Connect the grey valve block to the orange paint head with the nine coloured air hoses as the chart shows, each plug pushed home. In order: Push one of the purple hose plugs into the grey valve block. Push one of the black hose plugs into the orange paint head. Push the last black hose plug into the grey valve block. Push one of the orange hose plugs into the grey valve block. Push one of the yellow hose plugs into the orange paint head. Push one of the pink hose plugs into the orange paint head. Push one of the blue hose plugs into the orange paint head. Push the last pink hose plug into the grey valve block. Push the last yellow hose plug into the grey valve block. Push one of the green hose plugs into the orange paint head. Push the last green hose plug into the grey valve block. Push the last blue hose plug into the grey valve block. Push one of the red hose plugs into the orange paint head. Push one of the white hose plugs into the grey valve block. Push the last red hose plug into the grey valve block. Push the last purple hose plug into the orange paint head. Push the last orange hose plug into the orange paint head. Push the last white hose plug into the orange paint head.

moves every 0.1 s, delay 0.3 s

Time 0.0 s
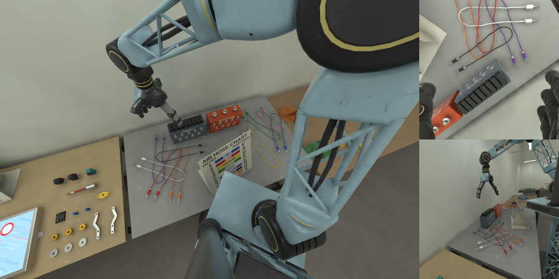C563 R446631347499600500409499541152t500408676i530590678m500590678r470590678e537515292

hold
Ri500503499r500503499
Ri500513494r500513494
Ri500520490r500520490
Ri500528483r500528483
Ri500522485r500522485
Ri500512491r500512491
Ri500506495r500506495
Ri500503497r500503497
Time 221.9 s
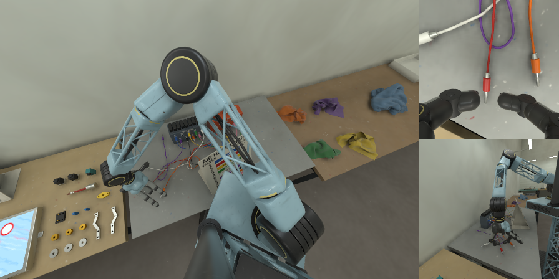C563 R411707284502600498581497441022t500476658i530624657m500522660r470625657e490563324

R507534512
R503525505500500500500
R501513500
R500505500
hold
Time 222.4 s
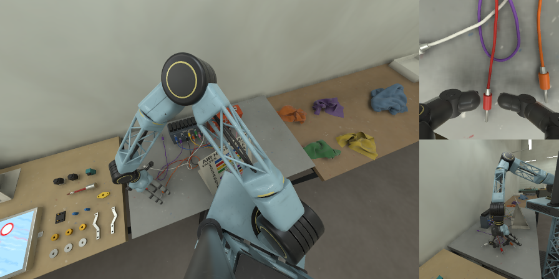C563 R413717288503600498581497441022t500476658i530624657m500522660r470625657e488570327

hold
R501499499t500503500m500498500
Rt500506500m500495500
hold
Rm500495500
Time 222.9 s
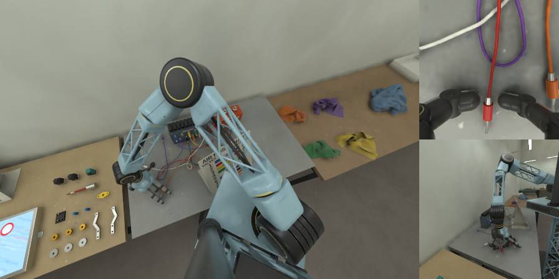C563 R413719288503600498581497441021t500477658i530624657m500521660r470625657e487570327

R501500500t500503500m500495500
Rt500503500m500495500
Rt500503500m500495500
Rt500504500m500495500
Rt500504500m500495500
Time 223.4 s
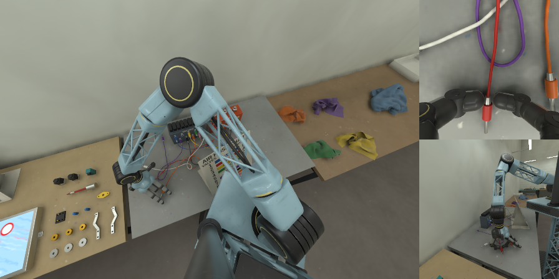C563 R413719288502600498581497441008t500483658i530624657m500514660r470625657e487570327

R500499499t500499500m500499500
R500496499t500501498i500498502m500497497r500499501
R501492500500501500500t500503497i500494505m500493495r500495504
R504481505500504500500i500493506m500494496r500492507
R509469510501509500500t500505498i500492506m500493497r500492507
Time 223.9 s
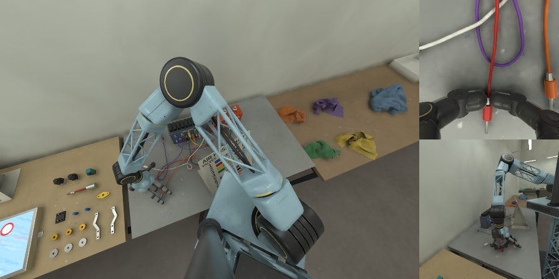C563 R413719287502600498581497441003t500484658i530624657m500510660r470625657e487570326

R518458517502520500500i500492506m500492496r500492506
R525453523503531499500t500506497i500492506r500493505
R529455528503538498500i500492505m500491495r500493505
R530461530503541498500t500507496i500492505r500492505
R531468531502541498500i500492505r500493505
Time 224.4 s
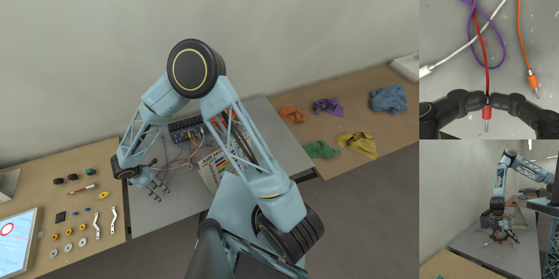C563 R420703294502600500562499421001t500485658i530613666m500509659r470613667e498554323

R533472532502541497500i500492505r500495503
R534478533502541496500i500492504r500497502
R534484534502541495500i500493503r500500499
R534489535501541495500i500494503r500499500
R535490538501541496500
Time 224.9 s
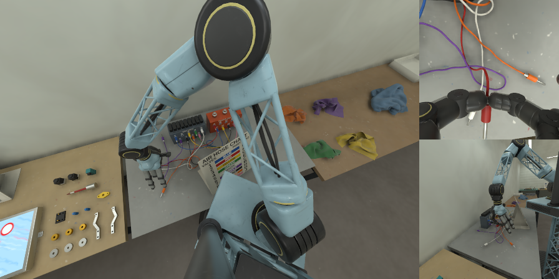C563 R436686310506600501494502400000t500485658i530601673m500509659r470604673e514536315

R535490539500540496500r500495503
R534491540500540495500
R531497541499540494500
R528506539498538494500
R521526528497528495500
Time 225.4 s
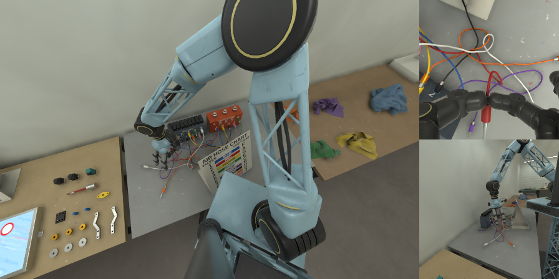C563 R454681329512599495429505430000t500485658i530595676m500509659r470601674e525530313

R512542516497516496500
R504544505498506497500
R501533501
R500516499501500500500
R501505500
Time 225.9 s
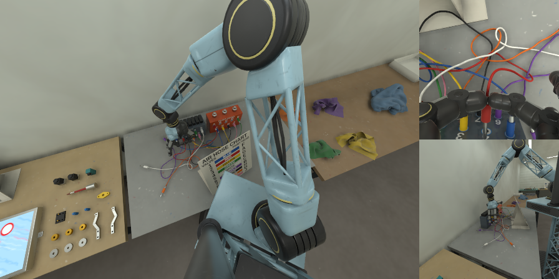C563 R463694341516597484406510466000t500485658i530595676m500509659r470599675e523540323

hold
hold
hold
hold
R498500502500499500500
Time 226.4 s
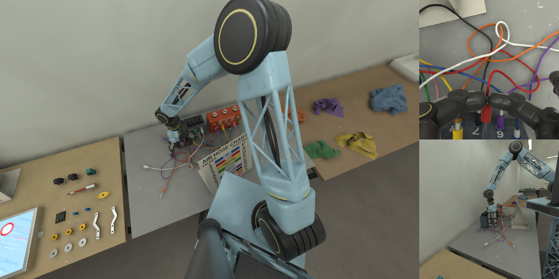C563 R463699342516597484406510466000t500485658i530595676m500509659r470599675e521542325

R496500504
R496500506499499499500
R497500506
R498500506501499500500
R498500506504497502500
R498500505508495504500
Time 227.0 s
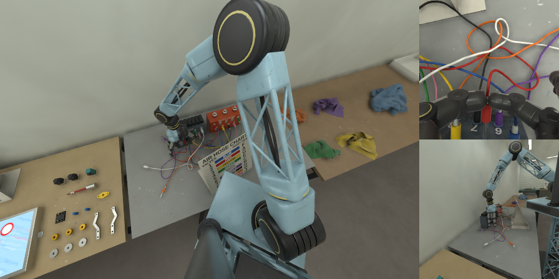C563 R462699343517597484407510465000t500485658i530595676m500509659r470599675e521544327

R499499504512493505500
R500499503514491506500
R499499503515490507500
R499499505515489508500
R498499506515489508500
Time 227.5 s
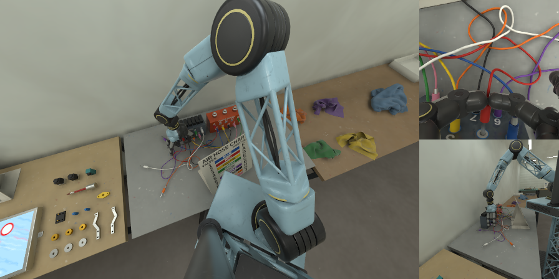C563 R461699346513599497409510459000t500485658i530595676m500509659r470599675e518538320

R497499508512491507500
R496499508509493506500
R496498512
R494498515
R495500513
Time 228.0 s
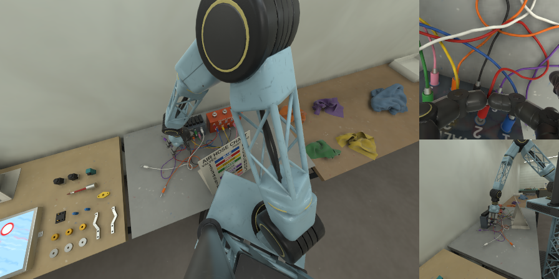C563 R460699349499598521416510446001t500485659i530595676m500509659r470599675e512531307

R496499509
hold
hold
R498499504
R499499499
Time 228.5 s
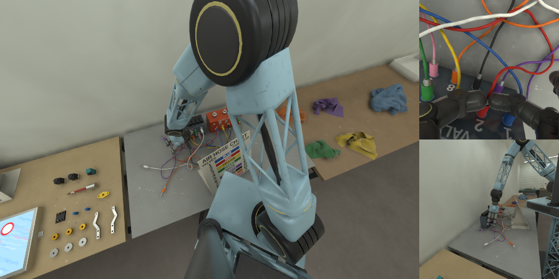C563 R459699352497597523417510445001t500485659i530595676m500509658r470599675e512532308

hold
R500499499
hold
hold
Rt500506496i500503499m500493497r500503498
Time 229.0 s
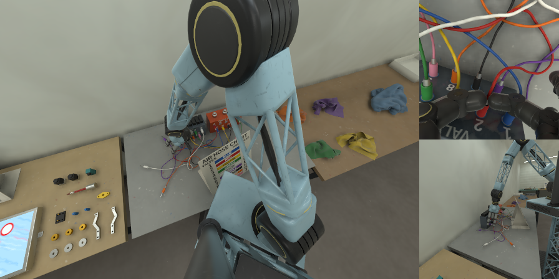C563 R459699351496597523417510445001t500485659i530595676m500509659r470599675e512531306

Rt500500497i500514492m500501499r500512493
Rt500494500i500522487m500510501r500519487
Rt500491500i500519488m500513501r500517488
Rt500491501i500516489m500514502r500513490
Rt500495499i500510491m500511502r500510492
Rt500499499m500508501r500506495
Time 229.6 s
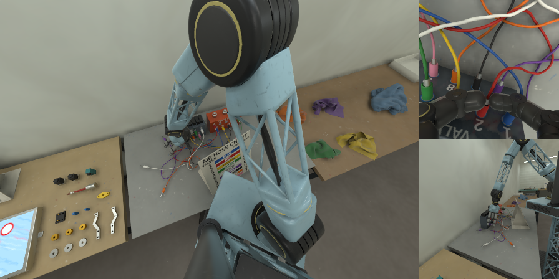C563 R459699351496597523417510445011t500480659i530615665m500515659r470615665e512531306

Ri500504497m500505501
hold
Rm500502501
R501494498498502499500m500501501
R502483493494505496500m500500501
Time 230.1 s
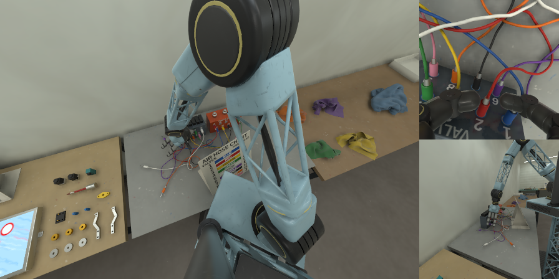C563 R459699351496597524417510445025t500476658i530623658m500525660r470624657e512531306

R503474490491508494500m500499500
R499467490487509493500m500497500
R489459493483509492500
R477456497480506492500m500497499
R460463502484498494500
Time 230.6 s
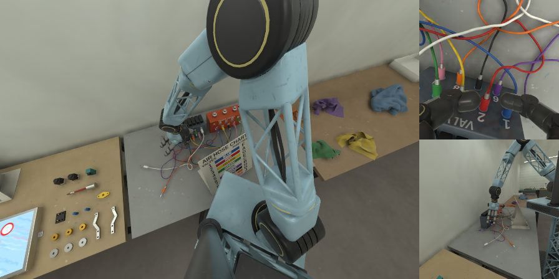C563 R460690348505599513413510452025t500476658i530625656m500524661r470624657e521529310

R445475507489489497500m500499500
R436487510494483499500
R437498514496482501500
R441510519497483502500
R448523524498485503500e462544520
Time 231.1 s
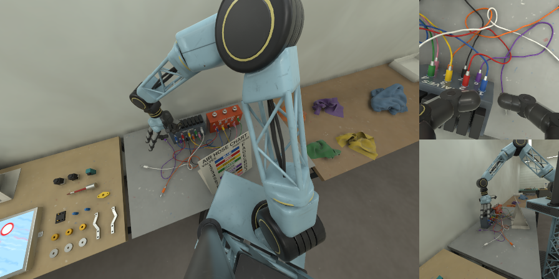C563 R439674349513599492418506443022t500476658i530625656m500522660r470624657e518538320

R462539528498490503500e467545519
R477549529498496503500
R492554528498501503500
R500552524499503503500
R503544516500503503500
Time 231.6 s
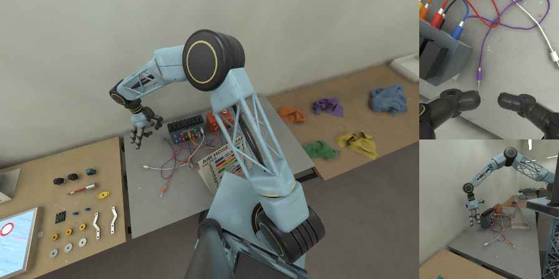C563 R417687361512599489432500427022t500476658i530625656m500522660r470625657e502561331

R503532510500503502500
R502517505
hold
R500499500501500501500
hold
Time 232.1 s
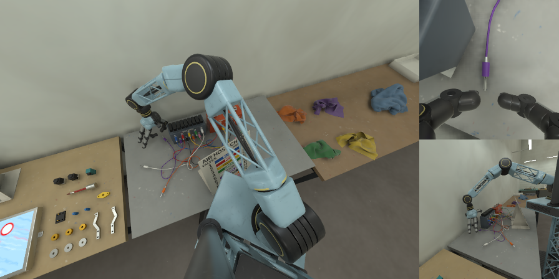C563 R417707368509599486429497430022t500476658i530625656m500522660r470625657e499575338

hold
R503516499500499500500
R506530499
R505534499500499500500
R502524500
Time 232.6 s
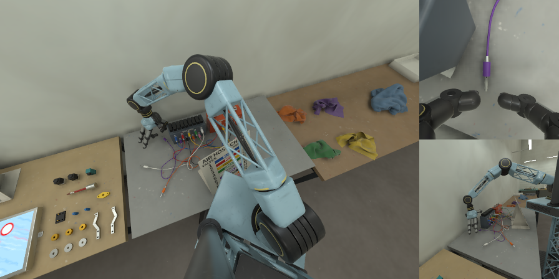C563 R417708368508599487429497430022t500476658i530625656m500522660r470625657e499575339

R501512499
hold
hold
R500499500
hold
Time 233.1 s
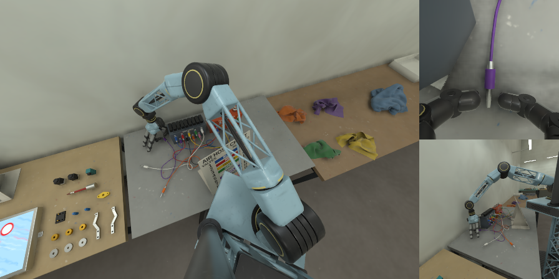C563 R418720368509599487430497429022t500476658i530625656m500522660r470625657e498581340

hold
R500499499t500503500m500496500
R499498498t500505500m500495500
Rm500495500
R500499499t500504500m500495500
R501499500t500503500m500495500
Rt500503500m500495500
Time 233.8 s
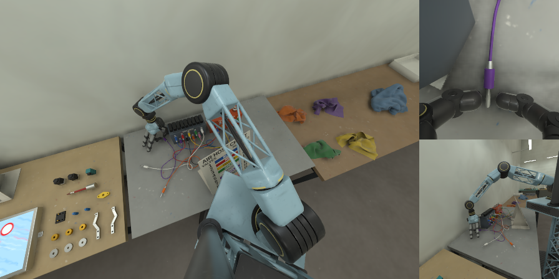C563 R418719368509599487430497429014t500480658i530625656m500517660r470625657e497581340

Rt500504500m500495500
Rt500504500m500495500
Rt500504500m500495500
Rt500505500
R500496500t500505499
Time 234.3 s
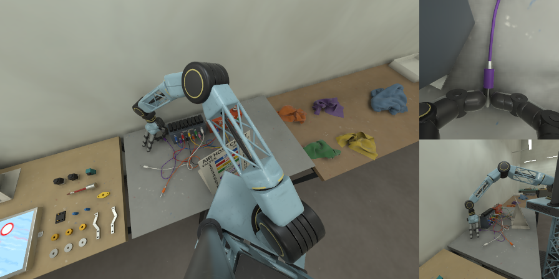C563 R418719368509599487430497429003t500484658i530625656m500510660r470625657e498581340

R498493498500499500500t500501499i500499501m500497499
R487489492502496502500t500502497i500496504m500493495r500497503
R474490484504491504500t500504496i500493506m500490493r500493506
R462495477506485507500t500506496i500493506m500489493r500493506
R458502475506481509500i500492506r500492506
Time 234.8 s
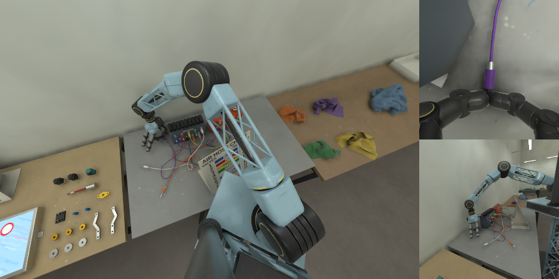C563 R416717366508599488431497427000t500487659i530624657m500508661r470624657e497579339

R467510481505484507500i500492506r500492506
R480514489503490504500i500492506r500492506
R492511495501495502500i500492505r500492505
Ri500492505r500492505
R501503500500500501500i500492505r500492505
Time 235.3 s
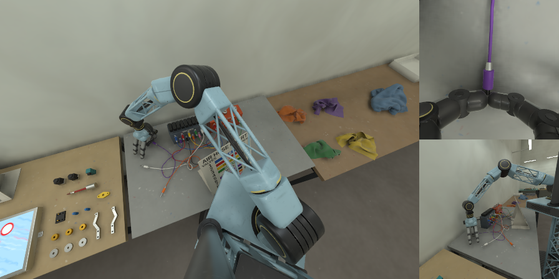C563 R399719357500600497452497412000t500486658i530613667m500508660r470612667e489580334

R501503500i500492505r500492505
hold
hold
hold
Rt500503498i500496502m500494497r500497502
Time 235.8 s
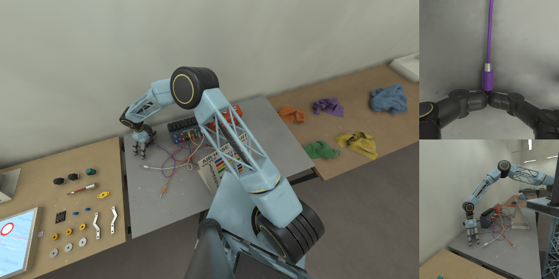C563 R398719357497600496454495411000t500486658i530607670m500508660r470607670e490581335

Rt500501500i500499500m500499500r500499500
Rt500499500i500501500m500501500r500501500
hold
Rt500498500i500499501m500501500r500499501
Rt500498500m500502500r500497501
Rt500495500i500497501m500505500r500496502
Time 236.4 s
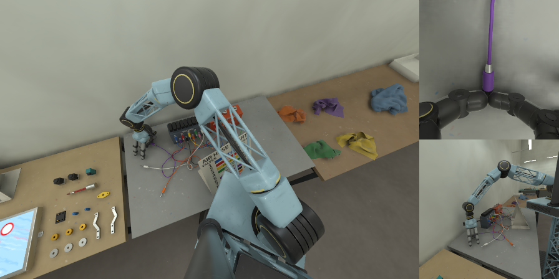C563 R398719357497600496454495412000t500486658i530609669m500509661r470609669e490581335

R501502500t500492500i500506495m500510500r500506495
Rt500490500i500510492m500511500r500511491
Rt500494500i500515489r500513490
Ri500512490r500512490
Ri500507495r500507495
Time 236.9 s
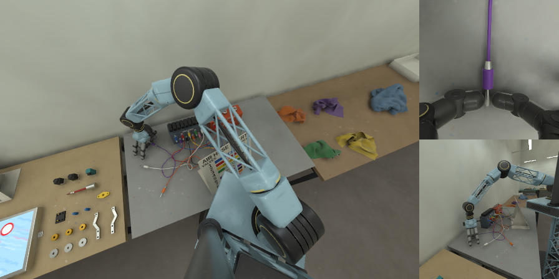C563 R398720357497600496454495412015t500479658i530613666m500517661r470613666e490581335

hold
Ri500502498
hold
hold
R501492499
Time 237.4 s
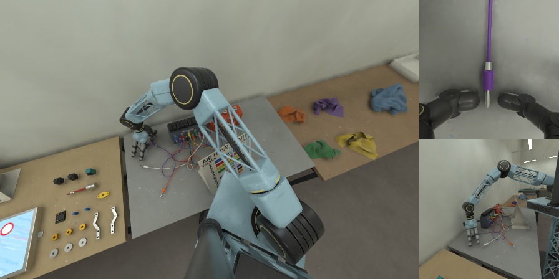C563 R398720357498600497453497412022t500476658i530624657m500521661r470625657e489581334

R504477498500499500500
R509462496500498500500
R515453492500497500500t500501500
R517465491500497500500
R514493493500497500500
R508514496499498499500
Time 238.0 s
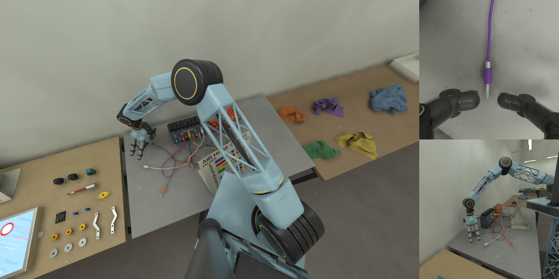C563 R402707355498600497456497410023t500476658i530625657m500521661r470624657e494570333

R503515499499499499500
hold
hold
hold
R509514497500502500500
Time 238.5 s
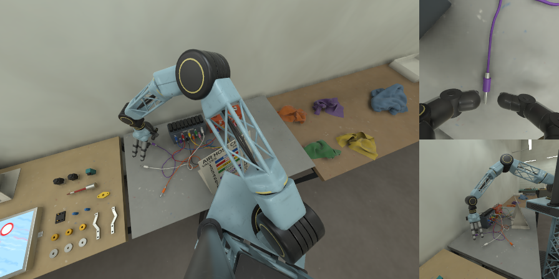C563 R405707353498600497458497409022t500476658i530625657m500521661r470624657e497568333

R516527494500503500500
R515531494
R506524498
R501514499
R500505500500500500500
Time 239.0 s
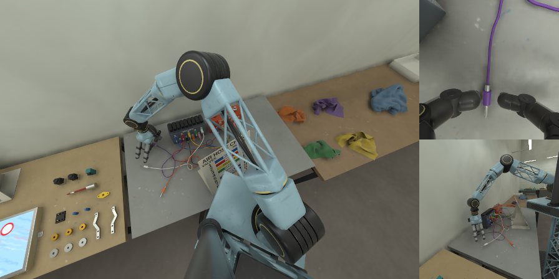C563 R410716351498600497456497410022t500476658i530625657m500521661r470624657e496570334

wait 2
Rt500502500m500498500
R500499499t500505500m500494500
hold
Rt500504500m500494500
R500500500t500504500m500494499
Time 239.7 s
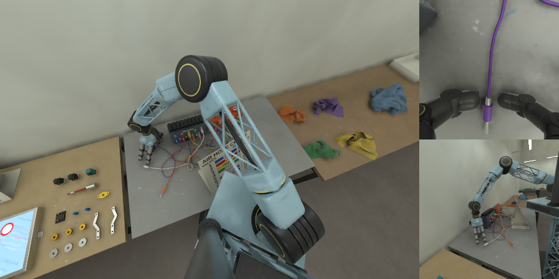C563 R410719351499600497456497410018t500478658i530625657m500520661r470624657e495572334

Rm500494500
Rt500504500m500494500
Rt500504500m500495500
Rt500504500
R500499500t500501499m500498499
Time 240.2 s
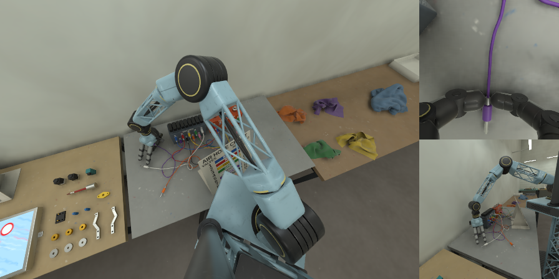C563 R410719351499600497456497410004t500483658i530625657m500511661r470624657e495572334

R500496500t500502497i500496503m500494496r500498502
R501492499i500493506r500496504
R506482494500498500500t500503498i500493506m500494497r500495505
R512472489499495500500t500504498i500492506m500494497r500494505
R522463479499491499500i500492506m500493497r500495504
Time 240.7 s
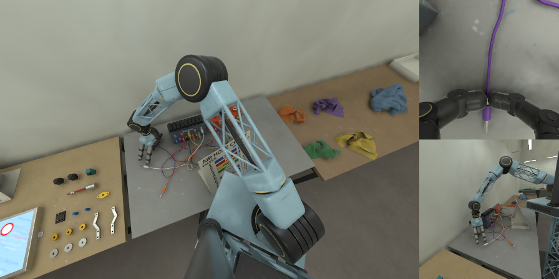C563 R410718351499600497456497410000t500485658i530621660m500508660r470623659e496571334

R531460472498488498500t500505498i500492506m500493496r500495504
R538460466498486498500i500492505m500492496r500497502
R543462466497485498500t500506497i500493505m500491495r500497502
R547465468497486497500i500494504r500497502
R550467472497488497500t500506497i500493504m500490494r500499501
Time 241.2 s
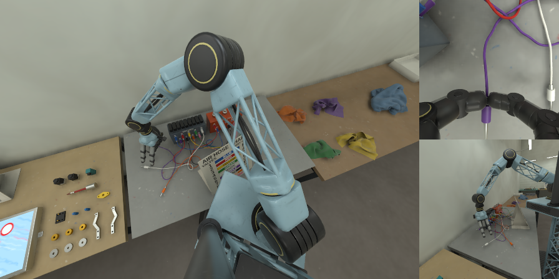C563 R422700340500600495471496404000t500485658i530610669m500508660r470613667e508554329

R555471479497492497500i500496502
R559474487496496496500i500497501r500501499
R562480499496502496500i500497501r500499500
R563485510497508497500i500496502
R563490520497515497500i500495502r500496502
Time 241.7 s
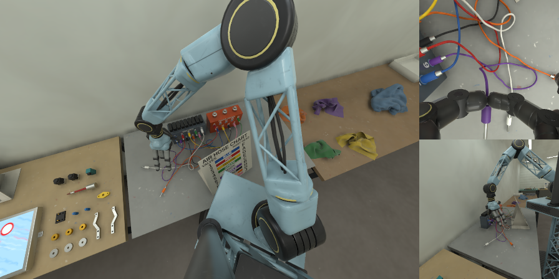C563 R448684327505600493489493401000t500485658i530601673m500508660r470609670e528536321

R561493526497519497500i500495502r500493504
R559496530497522497500
R557497532497525498500r500494503
R557497533497527498500
R557497534498529498500
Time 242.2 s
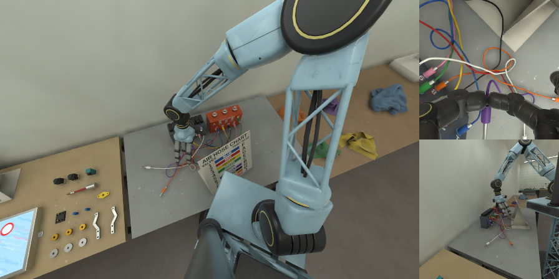C563 R479679337506599487464490407000t500485658i530595676m500508660r470602673e550527316

R557498533498530499500r500497501
R557500532498532499500
R557508532497532499500r500497501
R552518530496530500500
R537533521496520501500
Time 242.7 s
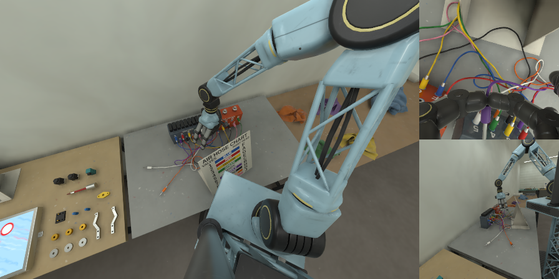C563 R508678354498598481422487439000t500485658i530595676m500508660r470597675e567525313

R521542511498510501500
R507540504499503500500
R500530501
R500516499
R500506499501499500500
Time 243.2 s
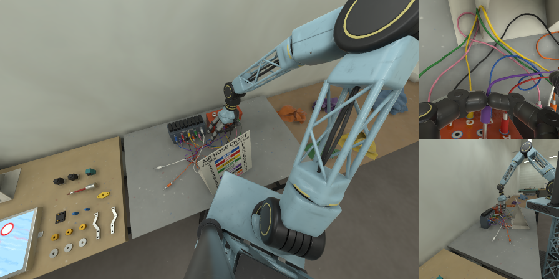C563 R525694363491597476407483467000t500485658i530595676m500508660r470595676e576535324

hold
hold
R498500503
R496500506499499500500
R496501508
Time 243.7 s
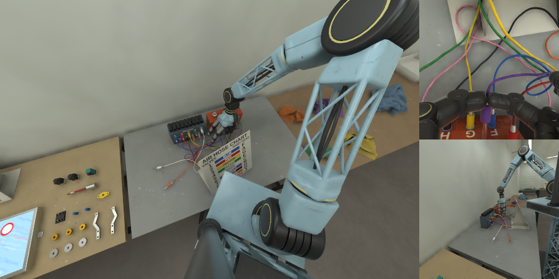C563 R524698363491597477407483466000t500485658i530595676m500508660r470595676e576538327

R497501508
R498500507502500500500
R498499506504499501500
R498499505508498503500
R499499504511498505500
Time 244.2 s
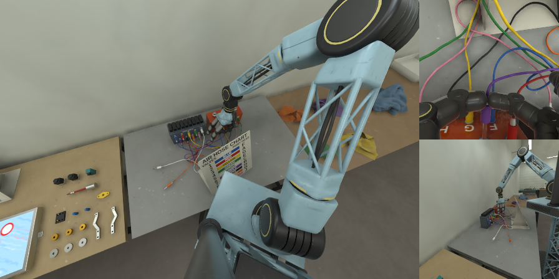C563 R523699366491597476408483465000t500485658i530595676m500508660r470595676e575539329

R499499503513497506500
R499500503514496506500
R498500505515496507500
R498500507514497507500
R497499510512498507500
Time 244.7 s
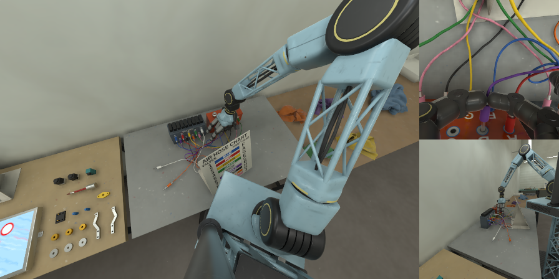C563 R522699369484599494411483458000t500485659i530595676m500508660r470595676e576535324

R496499511509498505500
R496499513506499503500
R494499516503499501500
R494499515
R496499510
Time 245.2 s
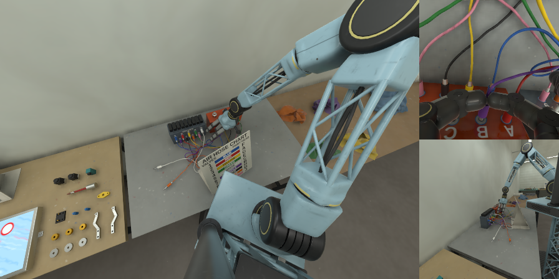C563 R521699372476596510414483452000t500484659i530595676m500508660r470595676e579533322

hold
R497499508
R499499504
R500499500
R500499499
